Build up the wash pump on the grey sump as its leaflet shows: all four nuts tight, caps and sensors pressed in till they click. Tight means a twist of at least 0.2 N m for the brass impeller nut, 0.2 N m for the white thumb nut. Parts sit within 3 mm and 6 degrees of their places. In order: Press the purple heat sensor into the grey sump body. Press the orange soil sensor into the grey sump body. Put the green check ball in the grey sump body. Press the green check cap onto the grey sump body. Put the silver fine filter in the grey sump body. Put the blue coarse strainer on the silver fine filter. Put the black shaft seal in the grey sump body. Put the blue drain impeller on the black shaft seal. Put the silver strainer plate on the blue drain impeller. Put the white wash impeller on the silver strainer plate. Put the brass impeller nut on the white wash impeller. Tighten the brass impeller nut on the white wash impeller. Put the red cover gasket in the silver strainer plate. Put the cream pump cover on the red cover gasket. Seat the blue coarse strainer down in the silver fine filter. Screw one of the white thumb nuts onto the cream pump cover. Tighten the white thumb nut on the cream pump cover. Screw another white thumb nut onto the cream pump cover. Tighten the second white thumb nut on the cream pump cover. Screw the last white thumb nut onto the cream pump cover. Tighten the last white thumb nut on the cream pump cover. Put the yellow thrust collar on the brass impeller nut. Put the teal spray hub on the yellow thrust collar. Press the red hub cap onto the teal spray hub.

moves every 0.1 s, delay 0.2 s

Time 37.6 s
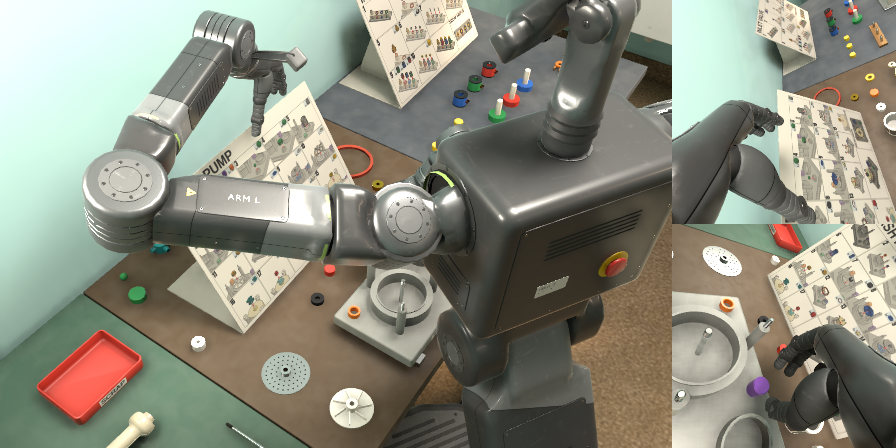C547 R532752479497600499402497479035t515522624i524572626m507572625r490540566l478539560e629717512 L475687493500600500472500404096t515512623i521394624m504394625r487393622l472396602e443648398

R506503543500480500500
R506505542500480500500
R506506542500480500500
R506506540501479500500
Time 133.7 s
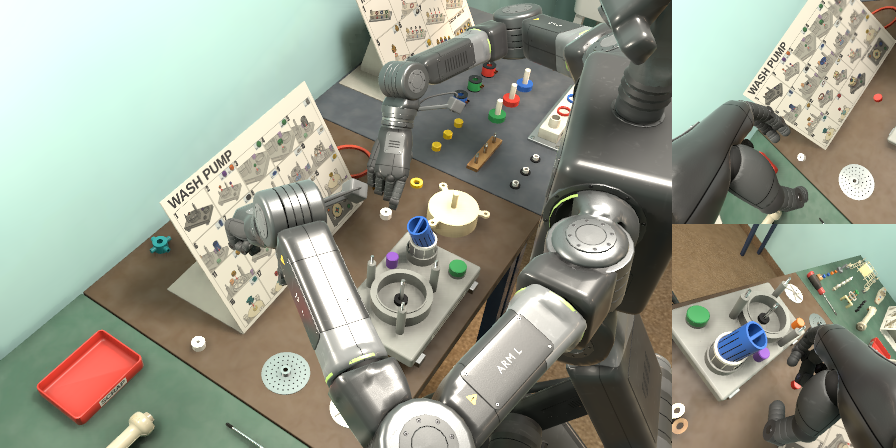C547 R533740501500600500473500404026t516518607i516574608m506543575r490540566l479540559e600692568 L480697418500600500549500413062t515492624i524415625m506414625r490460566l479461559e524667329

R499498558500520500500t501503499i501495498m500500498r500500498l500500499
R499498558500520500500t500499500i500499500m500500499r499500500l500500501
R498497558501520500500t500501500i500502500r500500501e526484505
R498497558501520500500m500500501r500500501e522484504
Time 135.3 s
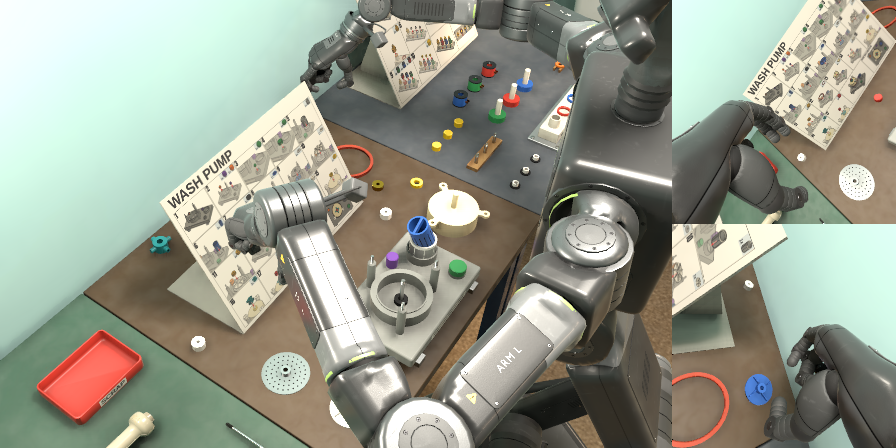C547 R495738577500600499401500485024t516520606i517574607m506543574r490540566l478540560e594686569 L480697419500600500549500413062t515492624i524415625m506414625r490460566l479461559e524667329

R487549506501505501500
R496549501
R499543499
R500534499
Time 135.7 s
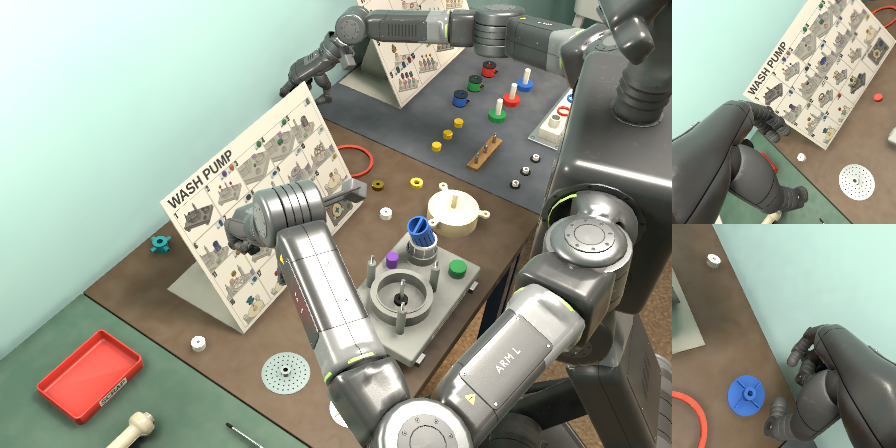C547 R487756581500600499400500496024t516520606i517574607m506543574r490540566l478540560e584693562 L480697419500600500549500413062t515492624i524415625m506414625r490460566l479461559e524667329

R501526499501500500500
R501513499
R501504499
hold
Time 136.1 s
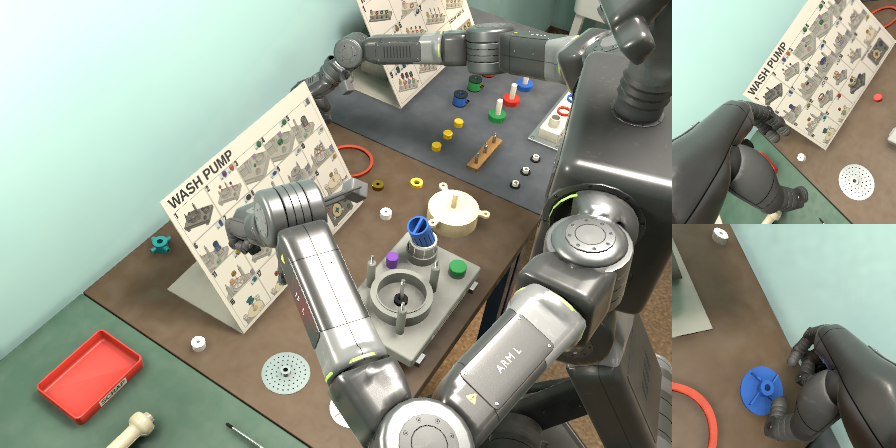C547 R487767581500600500400500496024t516520606i517574607m506543574r490540566l478540560e581698558 L480697419500600500549500413062t515492624i524415625m506414625r490460566l479461559e524667329

hold
R501499500
R501500500t500503500i500498500
R500506501500501500500t500501500i500499500
R499513501t500504499i500496499m500500498r500500498l501500498
R500517501t501501500i500500501m500501500r500499500l501500500
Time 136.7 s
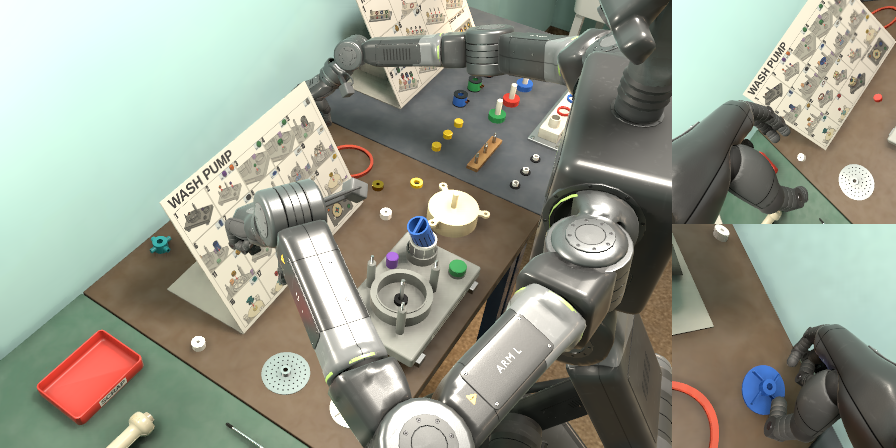C547 R487767581500600500400500496022t516521606i517573607m506543574r490540566l478540560e581699558 L480697419500600500549500413062t515492624i524415625m506414625r490460566l479461559e524667329

R500516500t500503500i500497500m500500499r500500499l500500499
R501513500t500500501i500499501m500500501r500500501l500500501
R501509500t500501500i500497499
R501504500t501505498i501494498m500500498r500501498l500500498
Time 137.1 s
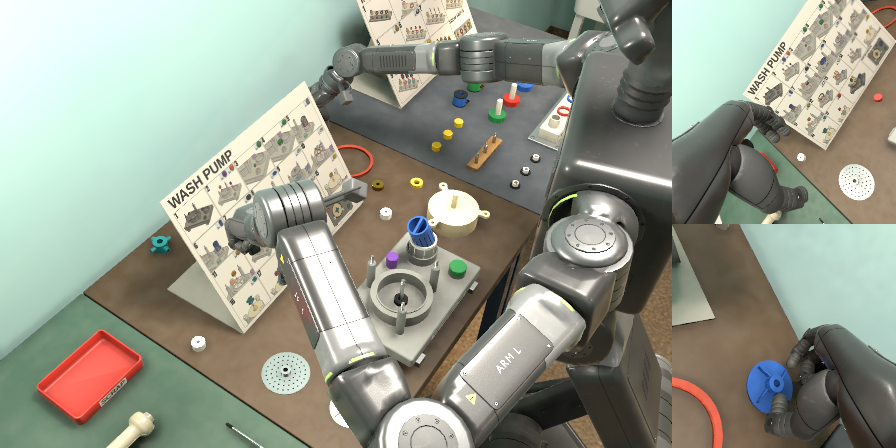C547 R487774582500600500400500496018t517524606i517570607m506544573r490540565l479539559e577702554 L480697419500600500549500413062t515492624i524415625m506414625r490460566l479461559e524667329

Rt501500500i500501500m500500501r500500501l500499500
Rt500499501i500502501m500500501r500500501
Rt500500501i500499501l500500501
Rt500504500i500496500
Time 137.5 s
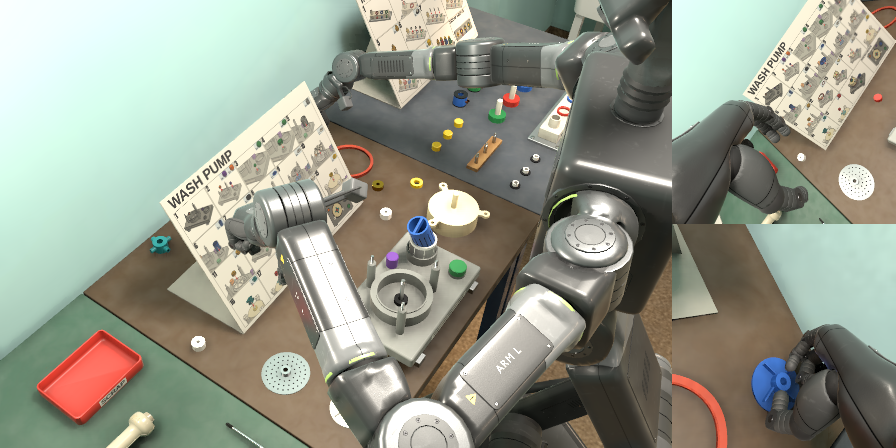C547 R487776582500600500400500496015t517526606i517568607m506543574r490540565l479539559e576702553 L480697419500600500549500413062t515492624i524415625m506414625r490460566l479461559e524667329

Rt500505500i500495500
Rt500504500i500495500
Ri500495500
Ri500495500
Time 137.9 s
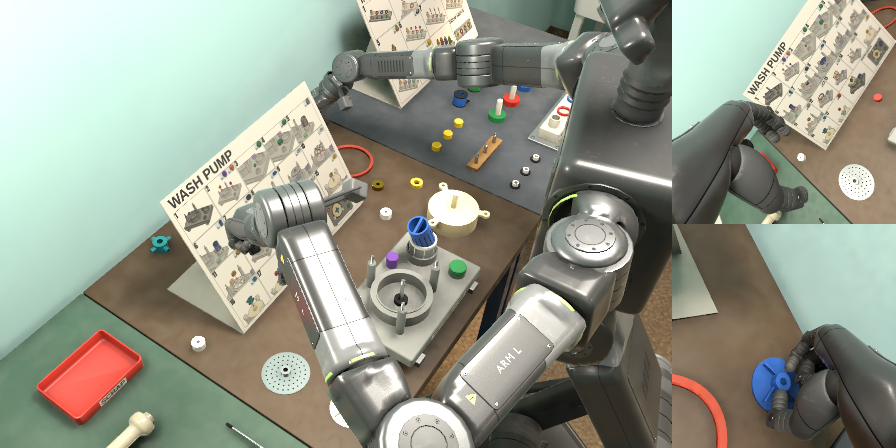C547 R487776582500600500400500496010t517529606i518565608m506544574r490540566l478539559e576702553 L480697419500600500549500413062t515492624i524415625m506414625r490460566l479461559e524667329

Rt500502500i500500501
Rt500501499i500498499m500500499r500500499
Rt501505497i501495496m500500497r500500497l501500498
Rt501507496i502491495
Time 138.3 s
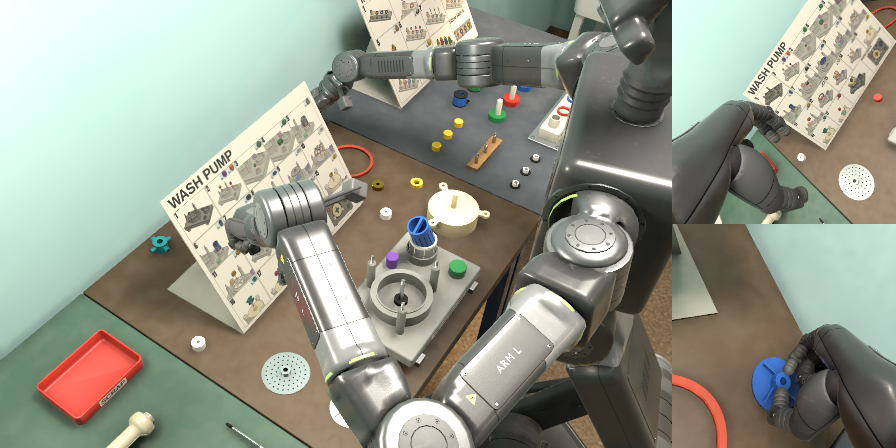C547 R487776582500600500400500496007t517530607i518562608m506544574r490540566l478539559e576702553 L480697419500600500549500413062t515492624i524415625m506414625r490460566l479461559e524667329

Rt501506497i501493497m500500497r500500497l501501497
Rt501508497i502491497m500500497r500500497
Ri502490496m500500497r500500497l500500498
Rm500500497r500500497l500500498
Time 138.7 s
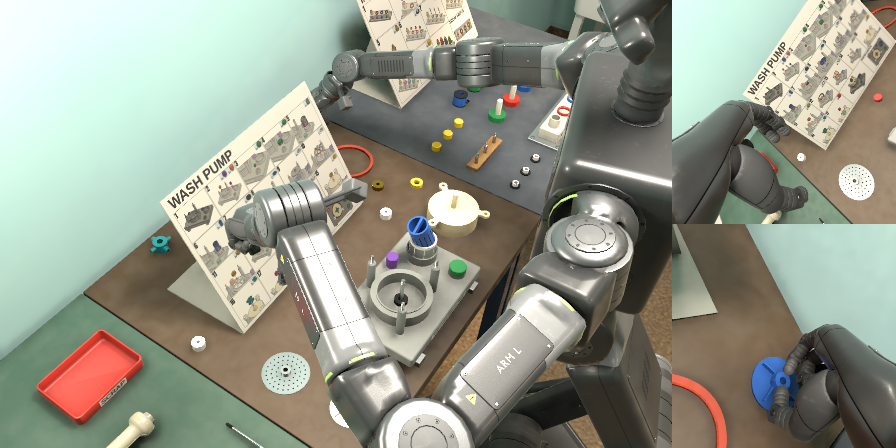C547 R487776582500600500400500496006t518531606i518561607m506544571r490540563l479540557e576702553 L480697419500600500549500413062t515492624i524415625m506414625r490460566l479461559e524667329

Rt500508496m500500497r500500497l500500498
hold
R501499500m500500497r500501497l500501498
R501497500
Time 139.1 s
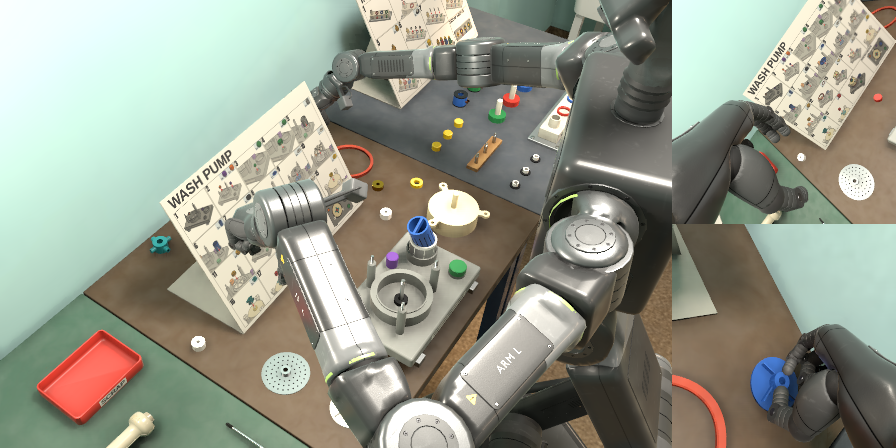C547 R487776582500600500400500497006t518531606i519561608m506544566r490540559l479540554e576702553 L480697419500600500549500413062t515492624i524415625m506414625r490460566l479461559e524667329

R501494500
R501491500m500501498r499501499l500501498
R501488500
R501487499
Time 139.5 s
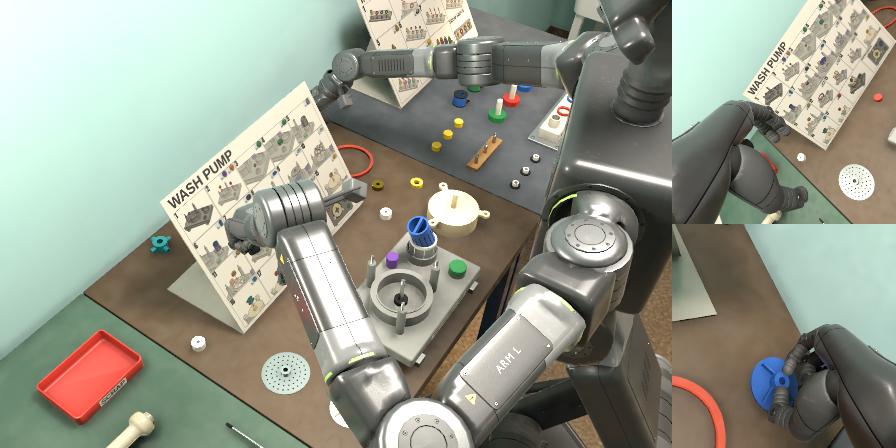C547 R487774582500600500400500496006t518531607i519561608m506544564r490541557l478541552e577702554 L480697419500600500549500413062t515492624i524415625m506414625r490460566l479461559e524667329

R501487499r500502499e505492507
R501488500
R501491500
hold
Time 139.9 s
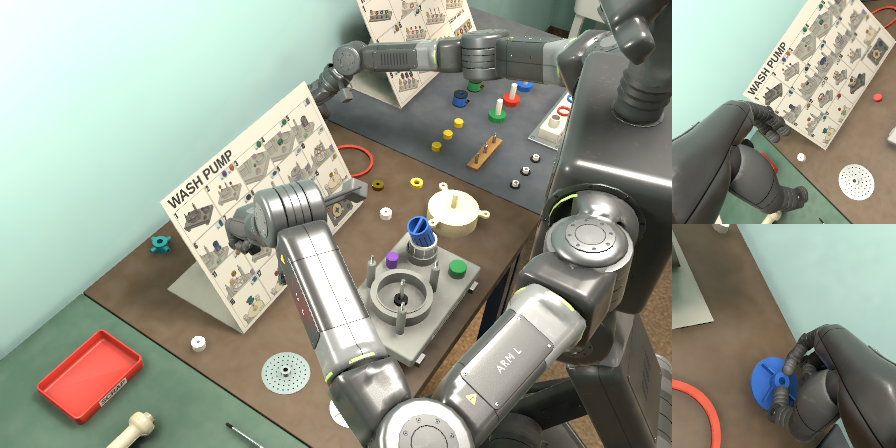C547 R487770582500600500400500497007t518531607i519561608m506545563r490543556l478542551e579699557 L480697419500600500549500413062t515492624i524415625m506414625r490460566l479461559e524667329

hold
hold
R502484499
R505469497
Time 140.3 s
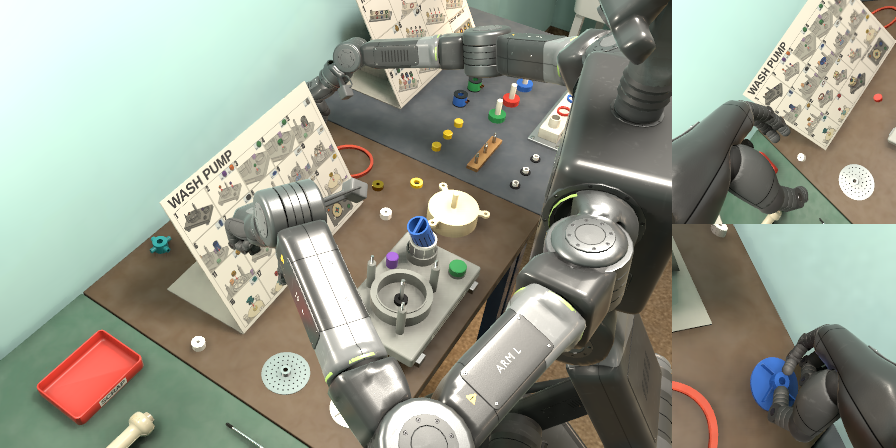C547 R487769582500600500400500496007t518531607i519561608m506545563r490543556l478542551e580699557 L480697419500600500549500413062t515492624i524415625m506414625r490460566l479461559e524667329

R518464491
R534472482
R545481476500501500500
R550487472
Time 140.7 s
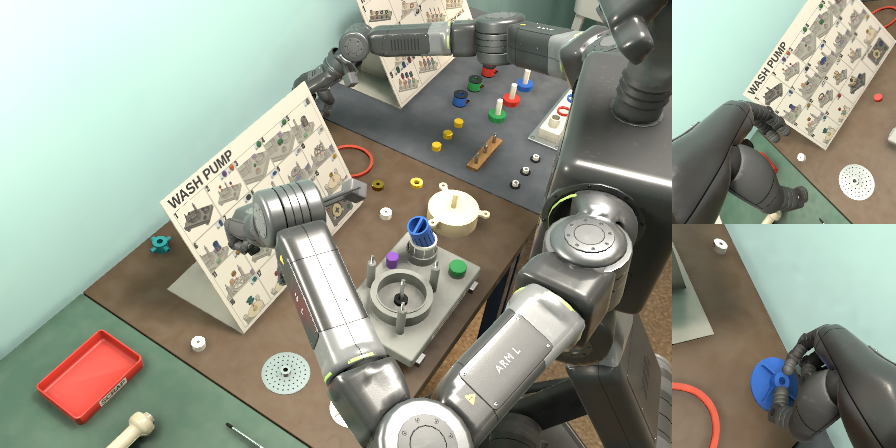C547 R493757578500600501400500497007t518531607i519561608m506545563r490543556l478542551e592693566 L480697419500600500549500413062t515492624i524415625m506414625r490460566l479461559e524667328

R552490470e552482515
R551491470
R548492467
R545493463
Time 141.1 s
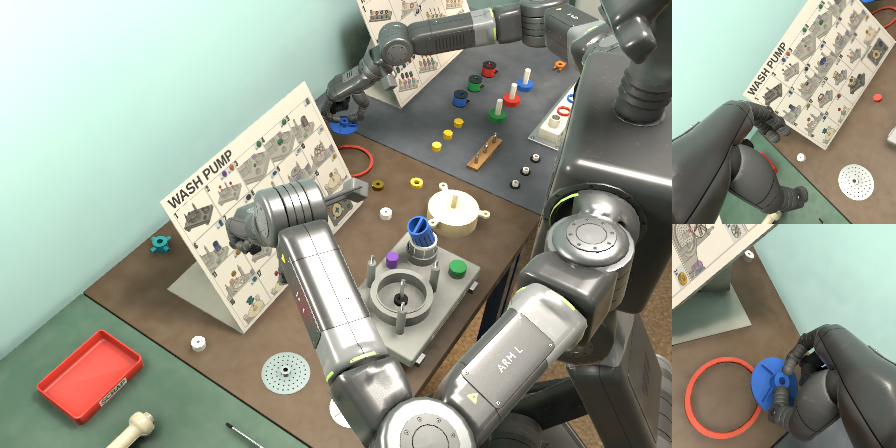C547 R513752567499600501400499498007t518531607i519561608m506545563r490543556l478542551e613686572 L480697419500600500549500413062t515492624i524415625m506414625r490460566l479461559e524667329

R537493456
R528493451499501500500
R518494445
R510495444
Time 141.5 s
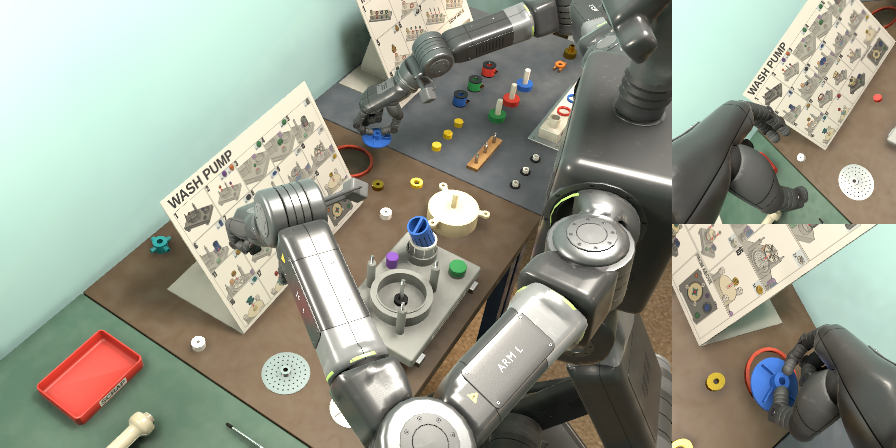C547 R529750550499600500400499498007t518531607i519561608m506545563r490543556l478542551e626682573 L481697419500600500549500413062t515492624i524415625m506414625r490460566l479461559e524667329

R504496442
R502496441
R502496442e470523493
R502496441
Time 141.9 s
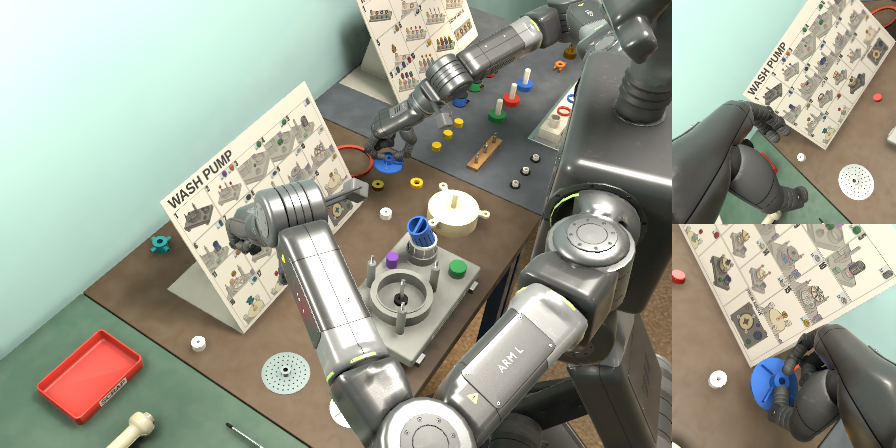C547 R532748527499600500400499499007t518531607i519561608m506545563r490543556l478542551e621688572 L481697419500600500549500413062t515492624i524415625m506414625r490460566l479461559e524667329

R502495443
R502496442
R502496442500501499500
R502496442e453533469
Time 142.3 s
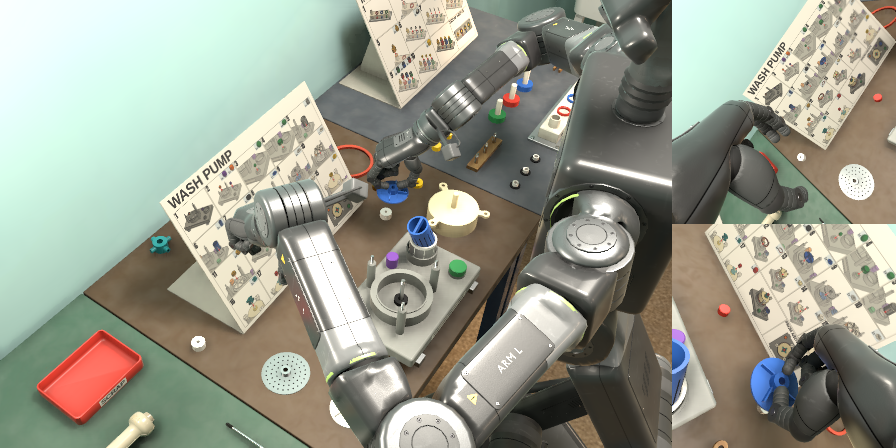C547 R532747503499600500400499499007t518531607i519561608m506545563r490543556l478542551e606700566 L480697419500600500549500413062t515492624i524415625m506414625r490460566l479461559e524667329

R502495441e451530464
R502495443e454527459
R502496443e457527453
R503497445e461523451
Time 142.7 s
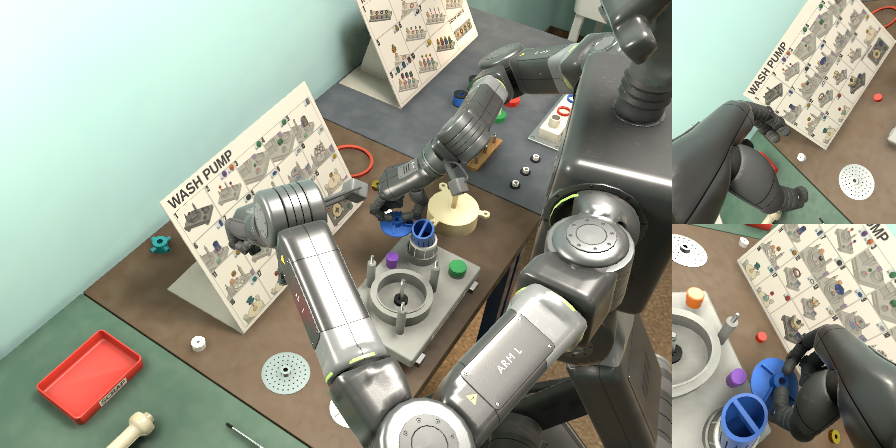C547 R533745479500600500400500500007t518531607i519561608m506545563r490543556l478542551e587713551 L480697418500600500549500413062t515492624i524415625m506414625r490460566l479461559e524667329

R503499450500501500500e467519453
R502501458e476514459
R502507472e488510473
R501512485
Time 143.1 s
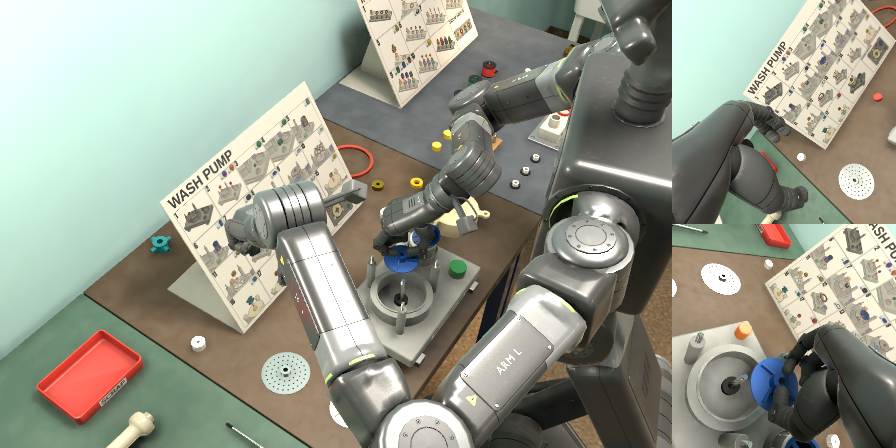C547 R534745458500600500400500501007t518531607i519561608m506545563r490543556l478542551e573721532 L480697418500600500549500413062t515492624i524415625m506414625r490460566l479461559e524667329

R501510495
R501504499
hold
hold
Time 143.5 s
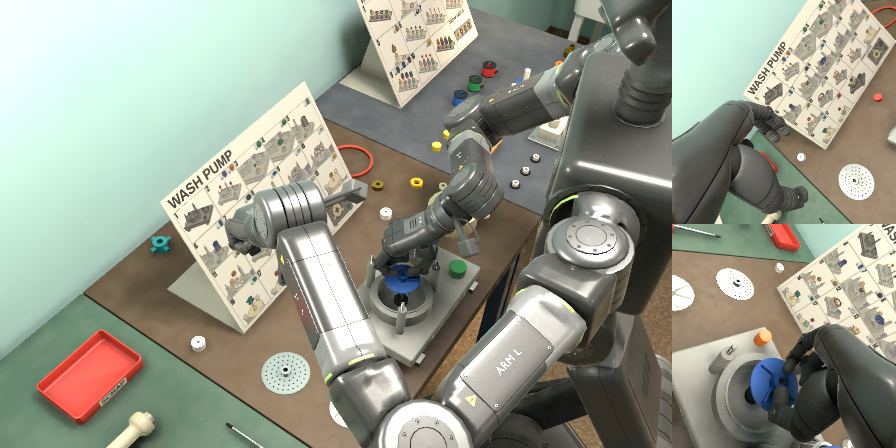C547 R534749454500600500400500501007t518531607i519561608m506545563r490543556l478542551e573723529 L480697418500600500549500413062t515492624i524415625m506414625r490460566l479461559e523667329

R501500502498502501500
R502500502498504501500
R502501503497505501500t502508496i501490494
R502500502498505501500
R502501502499504500500
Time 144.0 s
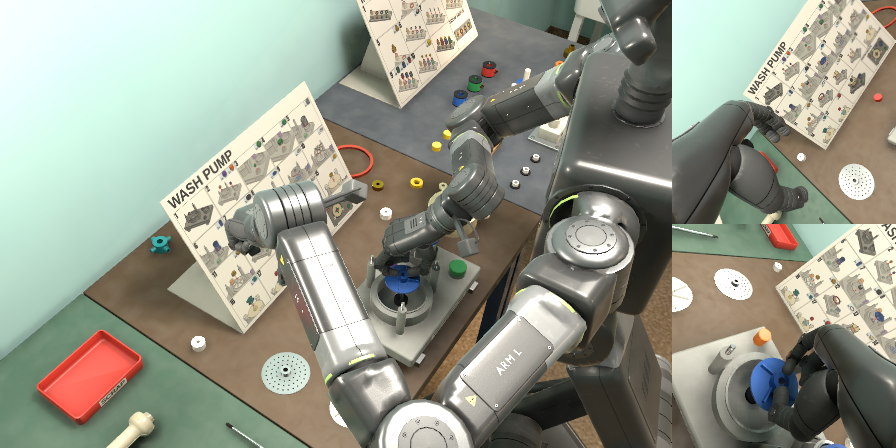C547 R534749454499600498400499504007t518531607i519561608m506545563r490543556l478542551e574724529 L480697418500600500549500413062t515492624i524415625m506414625r490460566l479461559e523667329

hold
R500501501
R500502501
R501503501
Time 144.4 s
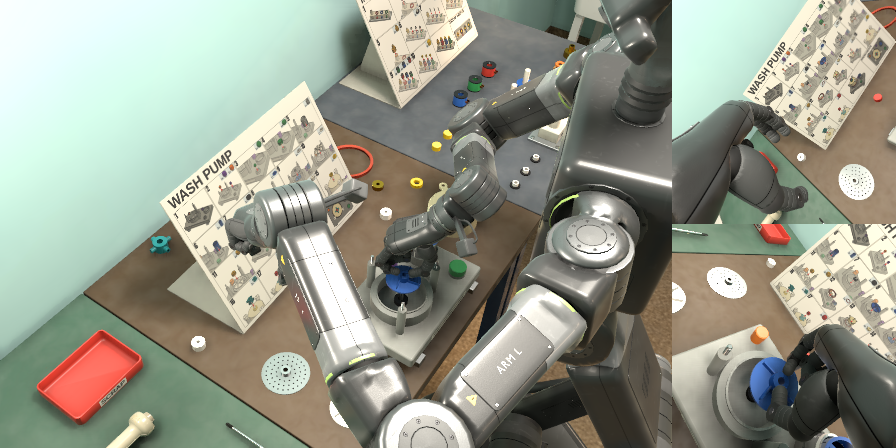C547 R534750455499600497400499509007t519531607i518561608m506545563r490543556l478542551e575725528 L480697418500600500549500413062t515492624i524415625m506414625r490460566l479461559e523667329

R501503501
R501503501
R501502501
hold
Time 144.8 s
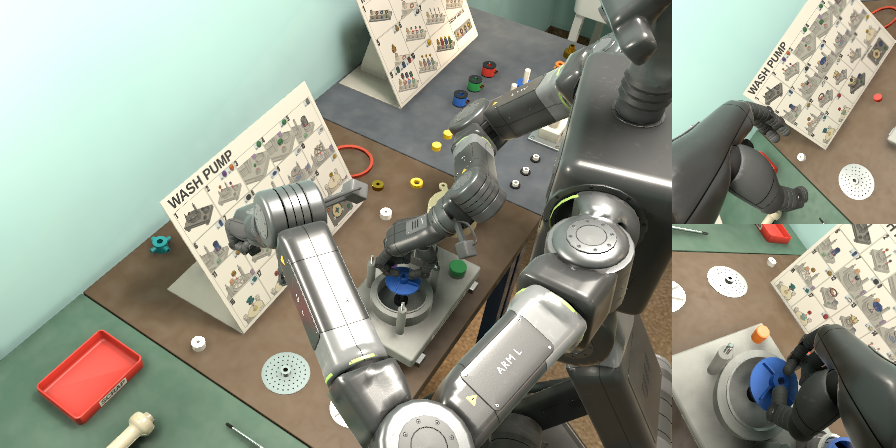C547 R534751455499600497400499508007t519531607i518561608m506545563r490543556l478542551e576725529 L480697418500600500549500413062t515492624i524415625m506414625r490460566l479461559e523667329

hold
hold
R501505500
R501511500t499508496
R501515501
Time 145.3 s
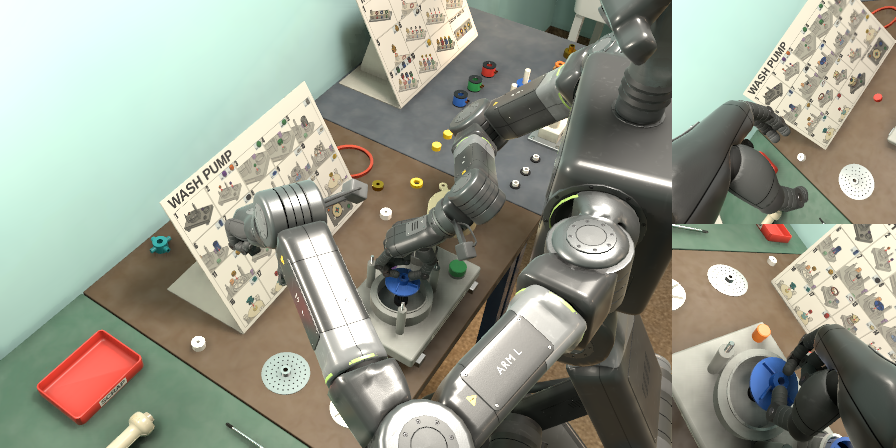C547 R534752455499600497400499508007t519531607i518561608m506545563r490543556l478542551e576725529 L480697418500600500549500413062t515492624i524415625m506414625r490460566l479461559e523667329

R500516501
R500517501
R500516501e504501503
R501513501
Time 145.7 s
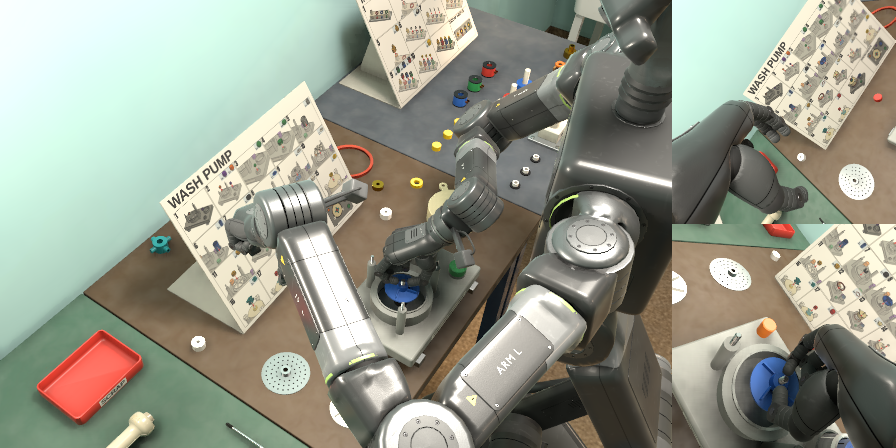C547 R534758455499600497400499508007t519531607i518561608m506545563r490543556l478542551e579727529 L480697418500600500549500413062t515492624i524415625m506414625r490460566l479461559e523667329

R500510500
hold
hold
R501500501
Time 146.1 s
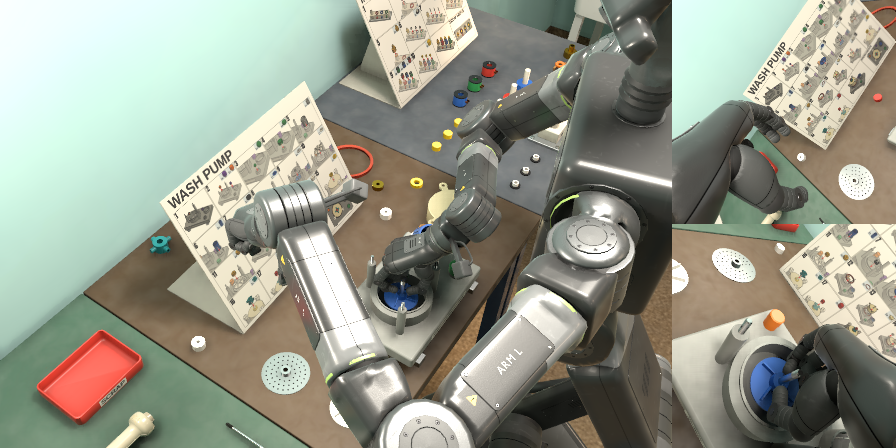C547 R534763454499600497400499508007t518531607i518561608m506545563r490543556l478542551e580727530 L480697418500600500549500413062t515492624i524415625m506414625r490460566l479461559e523667329

hold
hold
hold
Li499499500m500501500
